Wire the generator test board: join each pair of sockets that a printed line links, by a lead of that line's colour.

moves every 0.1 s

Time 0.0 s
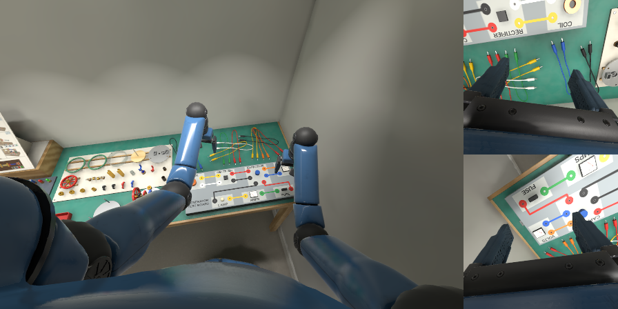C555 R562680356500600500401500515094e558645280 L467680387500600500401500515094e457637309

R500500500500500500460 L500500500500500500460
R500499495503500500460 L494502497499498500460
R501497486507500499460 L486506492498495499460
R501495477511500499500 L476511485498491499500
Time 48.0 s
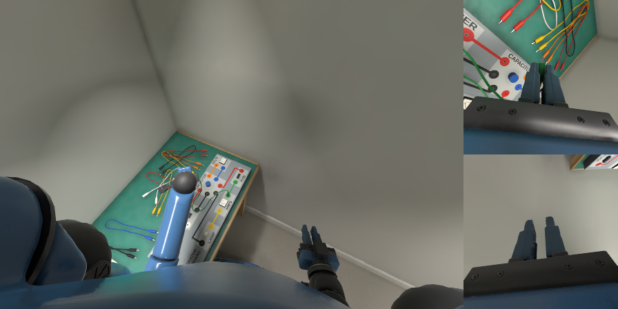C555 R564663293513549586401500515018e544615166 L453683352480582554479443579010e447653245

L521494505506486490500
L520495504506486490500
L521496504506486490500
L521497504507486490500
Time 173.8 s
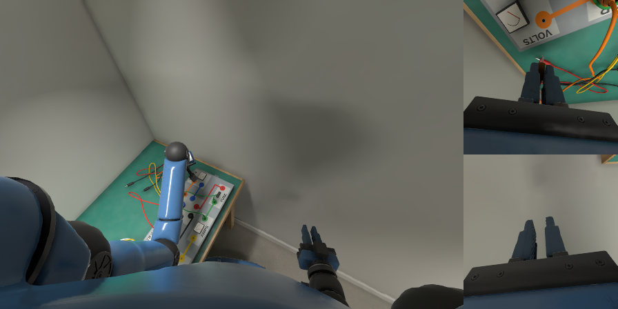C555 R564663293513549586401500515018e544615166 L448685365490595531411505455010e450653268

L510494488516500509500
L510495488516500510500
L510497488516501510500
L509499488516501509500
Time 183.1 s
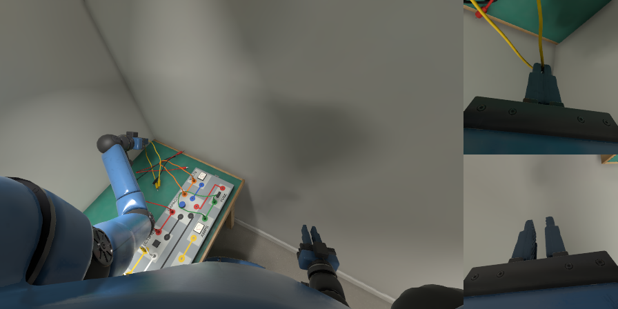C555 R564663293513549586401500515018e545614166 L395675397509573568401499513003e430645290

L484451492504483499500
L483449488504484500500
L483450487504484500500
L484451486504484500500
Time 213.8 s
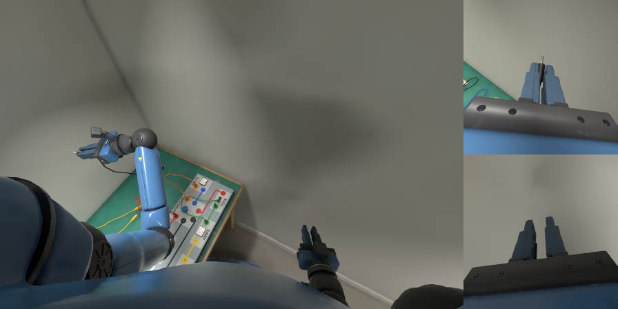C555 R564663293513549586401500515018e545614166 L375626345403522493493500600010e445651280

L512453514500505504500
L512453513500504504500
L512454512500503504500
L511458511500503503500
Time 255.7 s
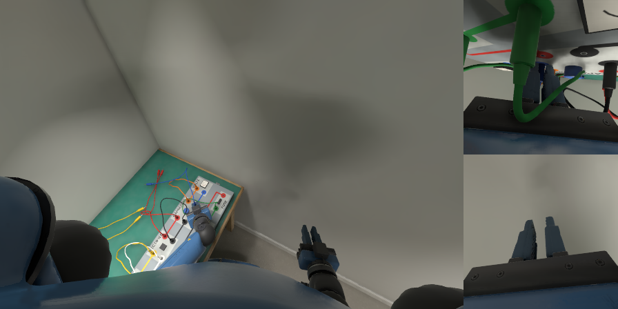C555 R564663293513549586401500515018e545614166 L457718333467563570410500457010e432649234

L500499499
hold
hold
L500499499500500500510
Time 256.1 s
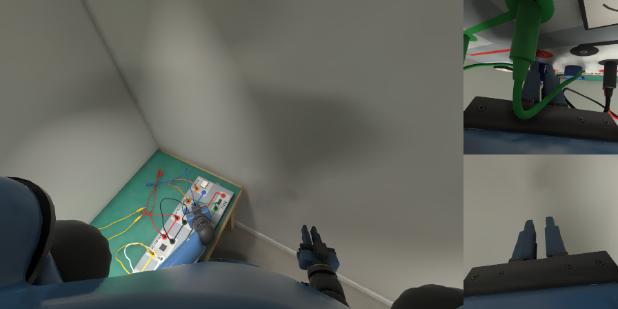C555 R564663293513549586401500515018e545614166 L457718332467564569410500457010e431649233

L500499499500500500508
hold
hold
L501498499
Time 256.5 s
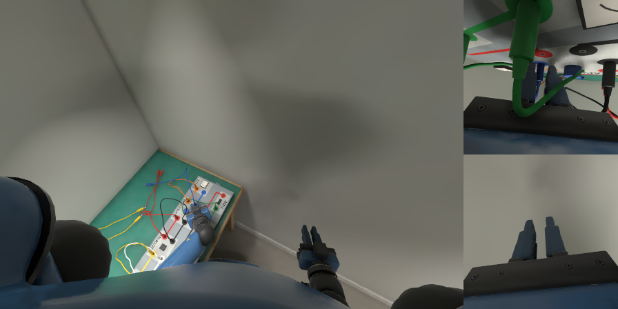C555 R564663293513549586401500515018e545614166 L457718332467564569410500457018e431649233

L503490495
L504480491500501501500
L499470493497502504500
L492466498493504507500
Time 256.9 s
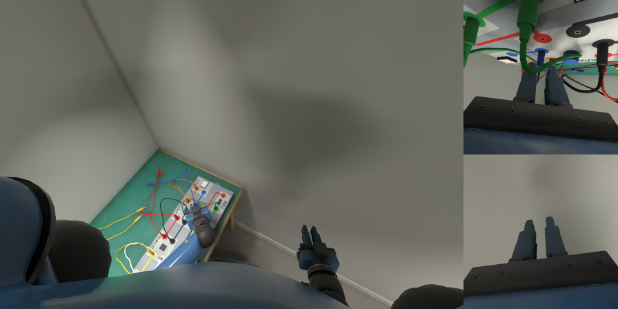C555 R564663293513549586401500515018e545614166 L458711330467564569409498458018e427648231

L487470504490505510500
L484477507488506511500
L483483509488507512500
L481486510488508512500
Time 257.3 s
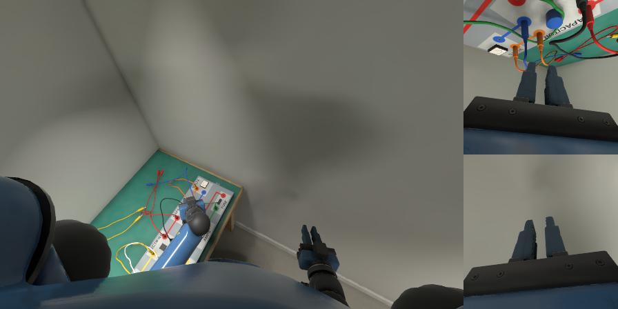C555 R564663293513549586401500515018e545614166 L451698332462570561408476470018e432648228

L480487510488509511500
L479488510488509511500
L479489511488509511500
L479490511488509510500
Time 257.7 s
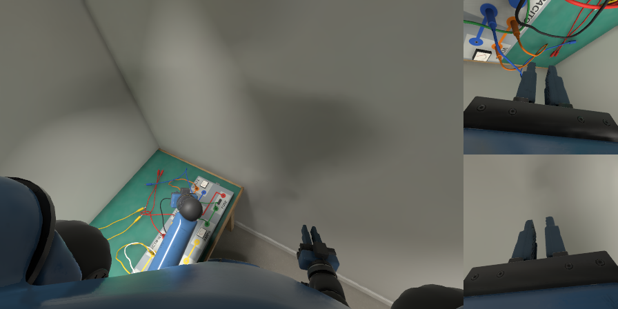C555 R564663293513549586401500515018e545614166 L442693337458574552410457489018e440650230

L478491511488510510500
L478492510488510509500
L478492510488510509500
L477492510487511509500
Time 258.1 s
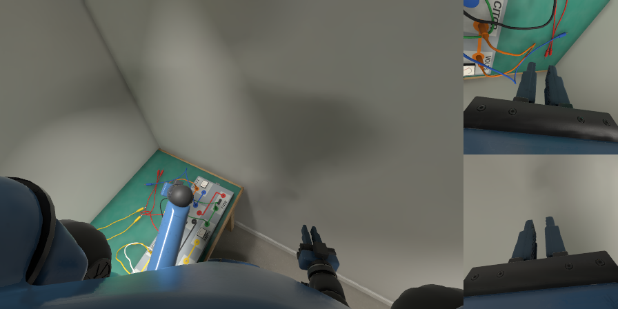C555 R564663293513549586401500515018e545614166 L433690340456577546416447508018e446652236

L477493510487511508500
L477494511488511508500
L476496511488511508500
L476497511487510507500
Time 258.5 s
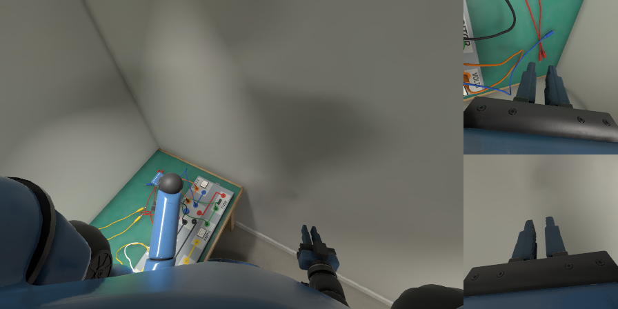C555 R564663293513549586401500515018e545614166 L422687346453580538428440535018e450653245

L477498510486510507500
L478499510487511507500
L478501511487511506500
L478502511487511506500
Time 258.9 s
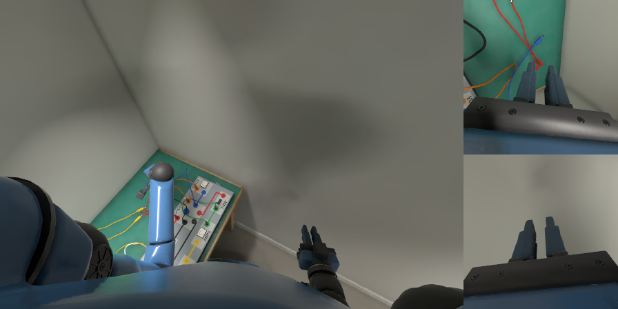C555 R564663293513549586401500515018e545614166 L411687351451582529441444558018e450654255

L479504511486511506500
L480507510486511505500
L482510511486510505500
L484513511486510505500
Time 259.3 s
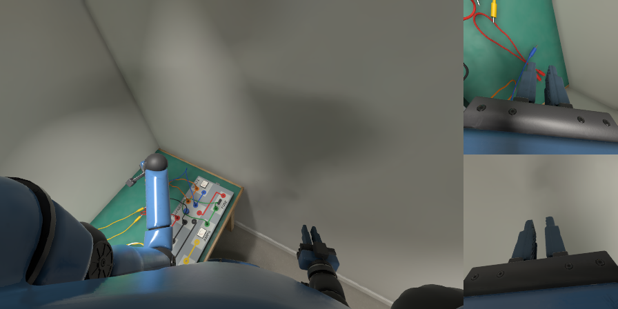C555 R564663293513549586401500515018e545614166 L402690355448583520457454578018e448654266

L485517510486510505500
L487522510486510505500
L490526510486511505500
L493528509486510504500
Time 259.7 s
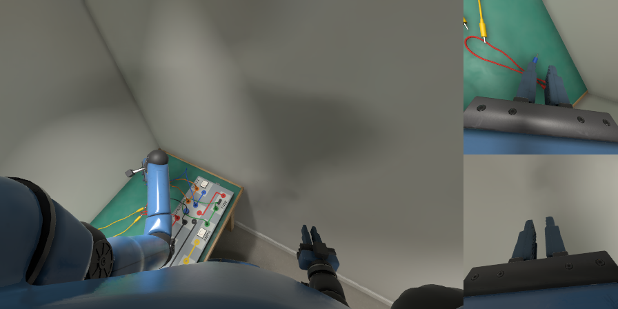C555 R564663293513549586401500515018e545614166 L396700360444582510473471592018e446652276

L495531508486510504500
L497532508487510505500
L499530506488509504500
L500526505489507503500
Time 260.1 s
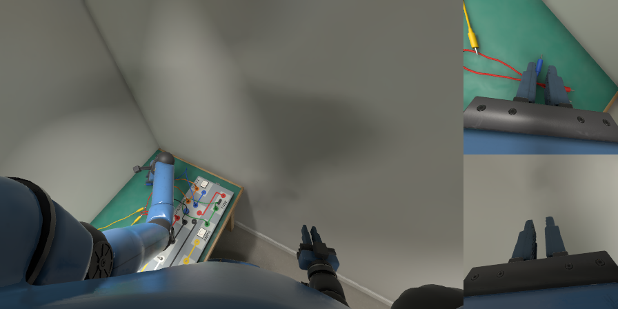C555 R564663293513549586401500515018e545614166 L395712363440580502487487598018e444649285

L500521504491506503500
L501516503493505502500
L501509501
L500502500499501500500
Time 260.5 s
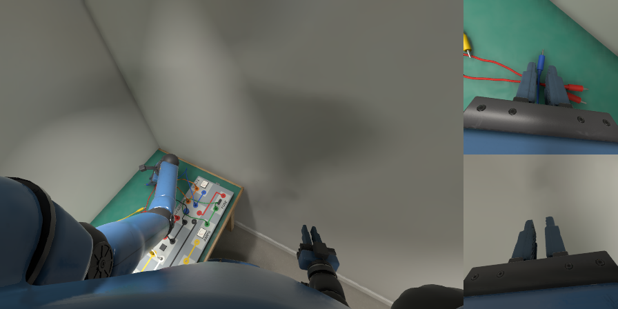C555 R564663293513549586401500515018e545614166 L395721364437578497495500600018e444647292

L500499500
hold
L499501500
L494506501500500503500
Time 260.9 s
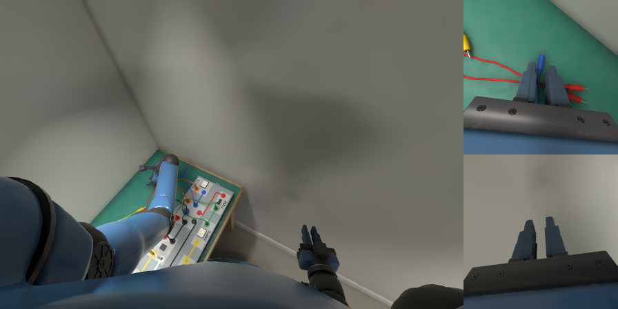C555 R564663293513549586401500515018e545614166 L395721365437578497496500600018e444647292

L488511501500500505500
L488513501500500504500
L491512500
L494509499501500501500
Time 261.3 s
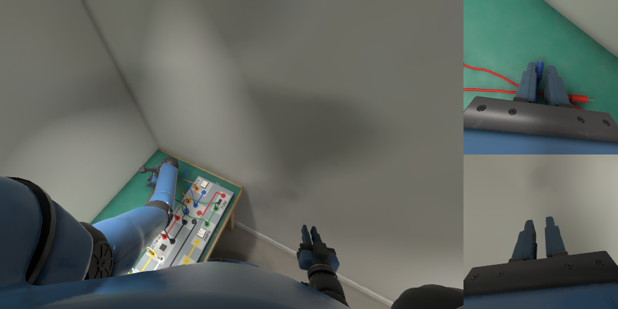C555 R564663293513549586401500515018e545614166 L390726365433574497496500600018e442644297

L496505500
L498502500
hold
hold
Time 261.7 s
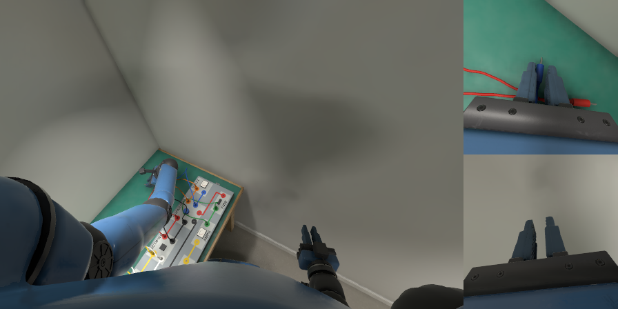C555 R564663293513549586401500515018e545614166 L389728365432574498496499600018e441644299

L500500499500500500482
hold
hold
hold
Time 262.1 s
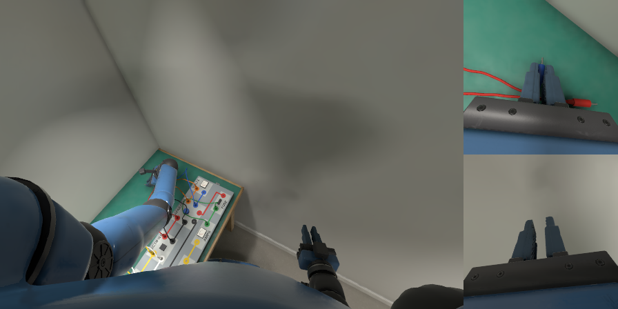C555 R564663293513549586401500515018e545614166 L389728365432574498496499600010e442644298

hold
hold
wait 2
L502490501500500498500
L503479500500499497500
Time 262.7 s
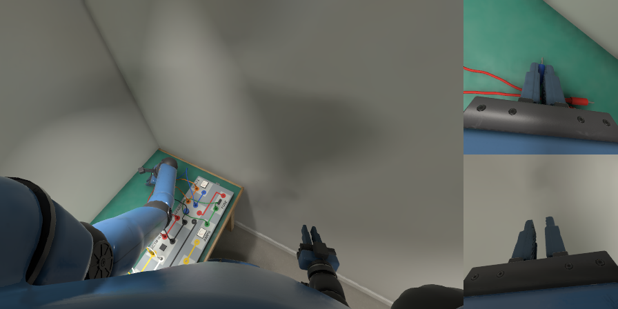C555 R564663293513549586401500515018e545614166 L390725365434575498496499600010e442645297

L501469497503495494500
L498465494506491491500
L497466492508488491500
L497470490509487492500
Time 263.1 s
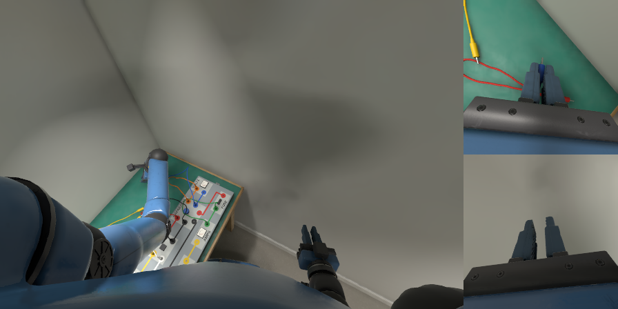C555 R564663293513549586401500515018e545614166 L389710362444583497481491598010e442648288

L498475490510487493500
L498480489511486494500
L498483489511486495500
L498486488511486496500
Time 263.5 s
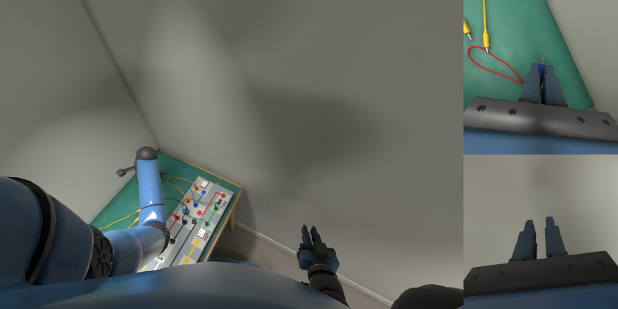C555 R564663293513549586401500515018e545614166 L388701357452588501460477589010e442650281

L498488487511486497500
L498489487511486497500
L498490487511486498500
L498489487511486498500
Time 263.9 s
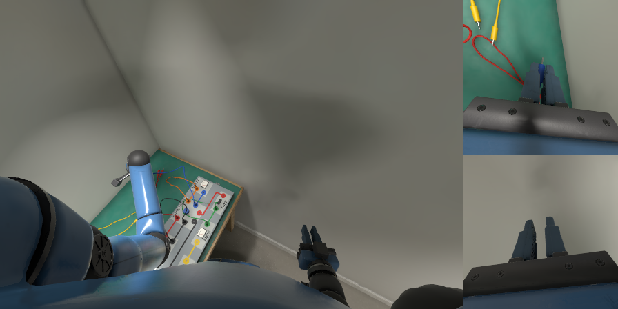C555 R564663293513549586401500515018e545614166 L388697351455589506441465573010e443652275

L499487487512486498500
L500486486512486499500
L500486486511486499500
L501486486511486499500
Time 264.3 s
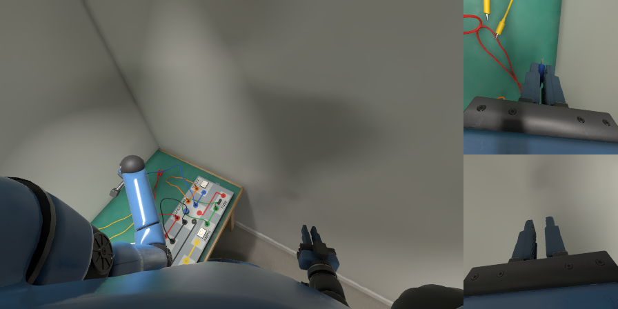C555 R564663293513549586401500515018e545614166 L387690345455588512427455551010e445654267

L503486485511485499500
L505487485511486499500
L507487486512486500500
L510487487512486500500
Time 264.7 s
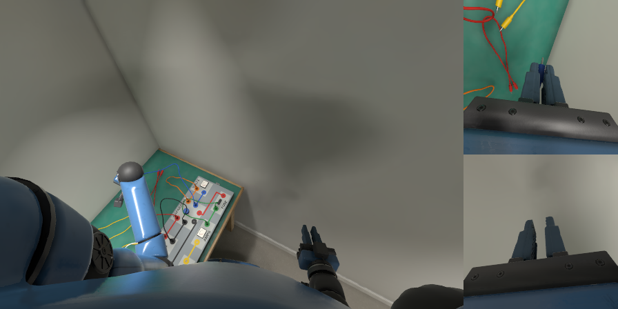C555 R564663293513549586401500515018e545614166 L390684339452586518418449525010e449654258

L513489487512486499500
L515491487511486498500
L517492488511486499500
L519493489511486499500
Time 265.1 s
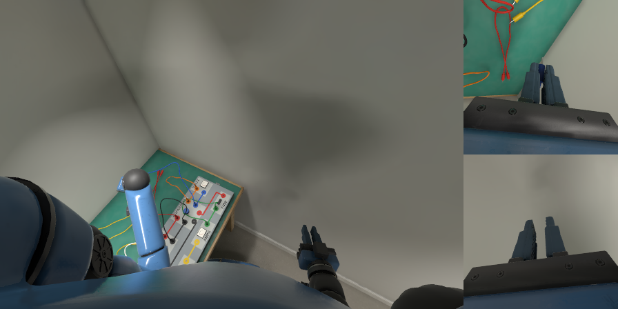C555 R564663293513549586401500515018e545614166 L397680333449583522414448498010e453654249

L520495490512486499500
L521496491512486498500
L523497492512486498500
L525498492512486498500
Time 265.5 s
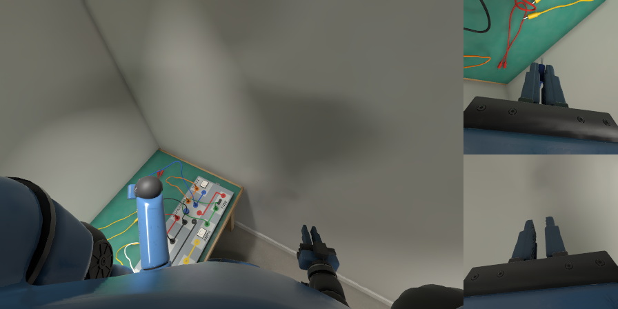C555 R564663293513549586401500515018e545614166 L407679329446580526417453470010e453652239

L525499494512486498500
L526500495512486497500
L528500496512487497500
L529500498512487497500
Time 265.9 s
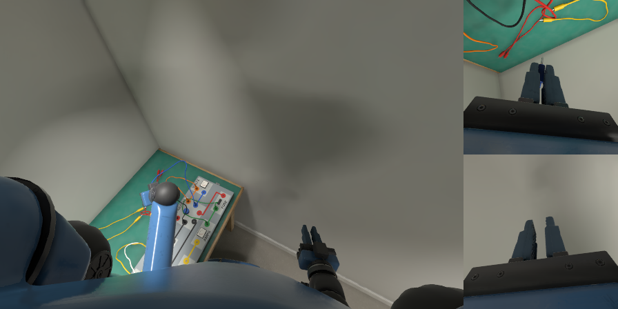C555 R564663293513549586401500515018e545614166 L419678327443577529424464446010e449651233

L530500500512487497500
L531501501513487497500
L534502503513487496500
L536503504513488496500
